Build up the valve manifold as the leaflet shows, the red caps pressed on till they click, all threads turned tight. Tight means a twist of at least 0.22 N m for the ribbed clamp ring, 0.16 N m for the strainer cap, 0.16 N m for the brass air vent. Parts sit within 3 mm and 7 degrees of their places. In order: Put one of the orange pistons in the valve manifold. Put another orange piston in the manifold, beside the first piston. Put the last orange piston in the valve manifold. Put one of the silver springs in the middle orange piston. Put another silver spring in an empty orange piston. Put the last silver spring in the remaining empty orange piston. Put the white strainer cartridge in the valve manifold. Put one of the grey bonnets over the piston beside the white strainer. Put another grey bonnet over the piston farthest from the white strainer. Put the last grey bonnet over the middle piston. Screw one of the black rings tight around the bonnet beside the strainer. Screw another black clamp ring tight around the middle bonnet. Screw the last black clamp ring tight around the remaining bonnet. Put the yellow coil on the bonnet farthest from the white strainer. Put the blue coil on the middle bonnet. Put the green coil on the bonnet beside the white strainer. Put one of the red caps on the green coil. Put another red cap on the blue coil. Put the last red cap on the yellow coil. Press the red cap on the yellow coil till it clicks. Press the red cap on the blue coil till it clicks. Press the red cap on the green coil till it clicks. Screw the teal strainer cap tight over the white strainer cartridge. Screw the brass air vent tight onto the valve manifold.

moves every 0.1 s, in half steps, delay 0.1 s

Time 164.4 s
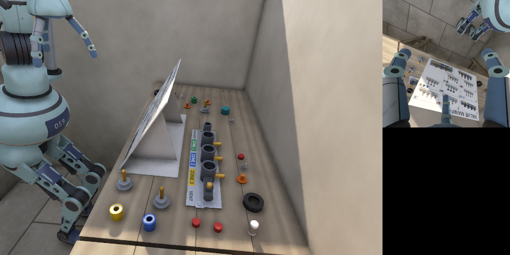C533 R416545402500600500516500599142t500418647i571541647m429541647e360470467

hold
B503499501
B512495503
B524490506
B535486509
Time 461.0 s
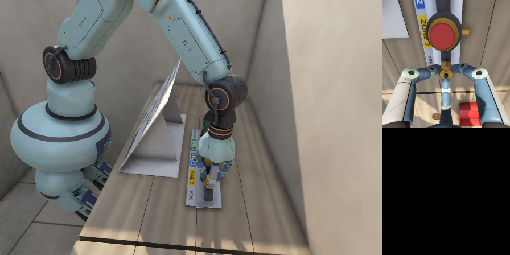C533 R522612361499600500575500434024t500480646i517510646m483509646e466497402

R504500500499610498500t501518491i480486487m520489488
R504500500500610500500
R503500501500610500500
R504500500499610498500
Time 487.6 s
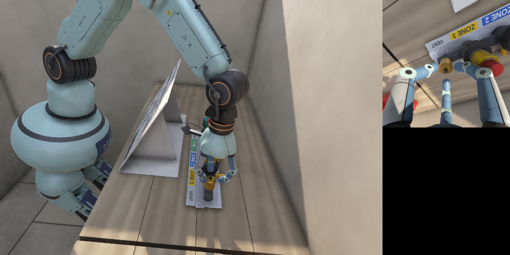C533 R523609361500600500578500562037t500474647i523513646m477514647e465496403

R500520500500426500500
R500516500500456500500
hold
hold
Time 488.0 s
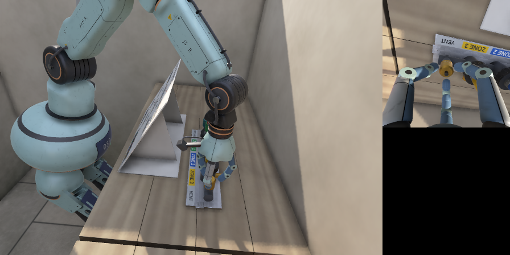C533 R523612361500600500535500594037t500474647i523513646m477514647e466497402

hold
R500500500500500500500t500506500i497498501m505497500
hold
Rt500506499i496498500m505497499
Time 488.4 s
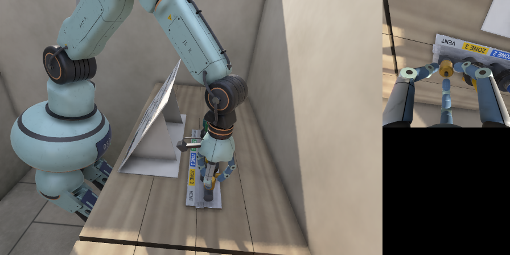C533 R523612361500600500534500594034t500476647i522513647m479513647e466497402

Rt500501500i495497500m504497500
Rt500506498i494496497m506496497
Rt500513494i485491492m514492492
Rt500520490i478487486m521488486
Rt500517492i481489489m518490490
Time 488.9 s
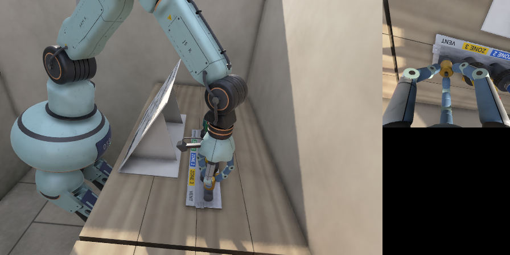C533 R523612361500600500534500594024t500479647i518511646m484509646e466497402

R501498502500514500500t500513494i485491492m513492493
R501498502500538500500t500513494
R500498500500564500500t500515493i484490491m514491492
R500498500500586500500t500517492i481489489m517490490
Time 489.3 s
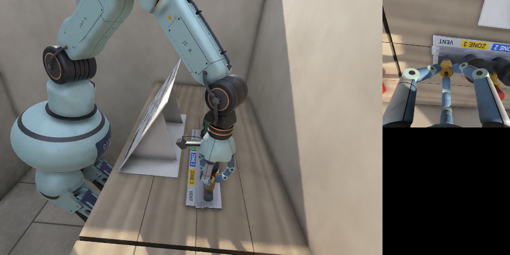C533 R523612361500600500551500586024t500480646i518510646m484509645e466497402

R501498502500598500500t500515493i483490491m515491492
R501498502500604500500i484490491
R501498502500604500500t500517492i482489489m517490490
R501498502500604500500t500519491i480488488m519489489
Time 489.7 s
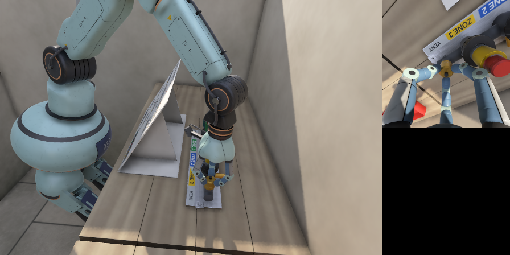C533 R523612361500600500595500530024t500480646i518510646m484509645e466497402

R503498501500604500500t500520490i479487487m520488488
R503498503499604498500
R503498503499604498500
R503498503500604500500
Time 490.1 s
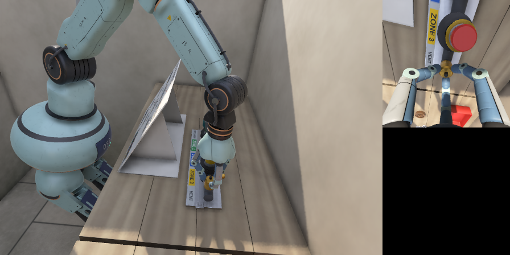C533 R523612361500600499589500455023t500480646i517510646m484509645e466497402

R503498503500604500500
R503498503500604500500
R505498502499604498500
R504498500499602498500
